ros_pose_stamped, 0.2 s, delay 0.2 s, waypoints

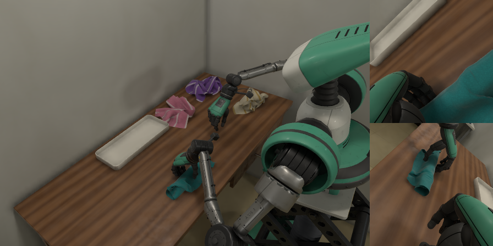R 455 -111 861, 0 -1 -100, 17 99 -1, 13, tips 15 27 124, 15 66 125, 7 44 74, -10 40 66, -21 39 60. L 448 159 803, -12 1 -99, -99 11 12, 42, tips 15 -17 125, 21 -75 126, 4 -74 125, -12 -75 122, -28 -76 109. Base. Camera -20 814 1708, 46 -63 -62, -83 -56 -4
right_pose: {position: {x: 0.4547, y: -0.1108, z: 0.8611}, orientation: {x: -0.086, y: -0.996, z: 0.003, w: 0.000}}
right_gripper: {position: 0.0131}
right_thumb: {thumb_x: 0.0153, thumb_y: 0.0270, thumb_z: 0.1244}
right_index: {index_x: 0.0151, index_y: 0.0664, index_z: 0.1253}
right_middle: {middle_x: 0.0066, middle_y: 0.0437, middle_z: 0.0745}
right_ring: {ring_x: -0.0099, ring_y: 0.0403, ring_z: 0.0657}
right_little: {little_x: -0.0214, little_y: 0.0394, little_z: 0.0596}
left_pose: {position: {x: 0.4483, y: 0.1594, z: 0.8035}, orientation: {x: 0.667, y: -0.743, z: -0.044, w: 0.039}}
left_gripper: {position: 0.0424}
left_thumb: {thumb_x: 0.0151, thumb_y: -0.0171, thumb_z: 0.1245}
left_index: {index_x: 0.0210, index_y: -0.0747, index_z: 0.1255}
left_middle: {middle_x: 0.0040, middle_y: -0.0744, middle_z: 0.1252}
left_ring: {ring_x: -0.0123, ring_y: -0.0752, ring_z: 0.1217}
left_little: {little_x: -0.0279, little_y: -0.0756, little_z: 0.1092}
base: {forward: 0.0000, left: 0.0000, turn_left: 0.000}

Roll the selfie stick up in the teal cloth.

right_pose: {position: {x: 0.4547, y: -0.1109, z: 0.8611}, orientation: {x: -0.087, y: -0.996, z: 0.003, w: -0.001}}
right_thumb: {thumb_x: 0.0153, thumb_y: 0.0265, thumb_z: 0.1241}
right_index: {index_x: 0.0154, index_y: 0.0670, index_z: 0.1255}
right_middle: {middle_x: 0.0065, middle_y: 0.0439, middle_z: 0.0746}
right_ring: {ring_x: -0.0100, ring_y: 0.0403, ring_z: 0.0653}
right_little: {little_x: -0.0212, little_y: 0.0393, little_z: 0.0598}
left_pose: {position: {x: 0.4480, y: 0.1594, z: 0.8019}, orientation: {x: 0.666, y: -0.742, z: -0.055, w: 0.051}}
left_gripper: {position: 0.0280}
left_thumb: {thumb_x: 0.0151, thumb_y: -0.0245, thumb_z: 0.1245}
left_index: {index_x: 0.0210, index_y: -0.0661, index_z: 0.1255}
left_middle: {middle_x: 0.0041, middle_y: -0.0662, middle_z: 0.1252}
left_ring: {ring_x: -0.0123, ring_y: -0.0670, ring_z: 0.1217}
left_little: {little_x: -0.0280, little_y: -0.0674, little_z: 0.1092}
base: {forward: 0.0002, left: 0.0000, turn_left: 0.000}
